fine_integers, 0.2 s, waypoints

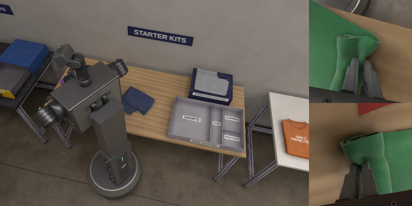R 535 -124 24, -16 -10 -98, -84 -51 19, 7. L 447 20 26, -17 -10 -98, 84 51 -20, 9. Base. Camera -761 376 1681, 36 -46 -81, -74 -67 5
53508,-12364,2431,25861,-14600,-1397,697,44669,2026,2587,-14805,-26451,2573,861,0,0,0

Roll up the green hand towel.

55765,-11754,2637,27232,-15366,-206,812,46623,2756,2696,-15411,-27255,262,533,-3,-1,-2
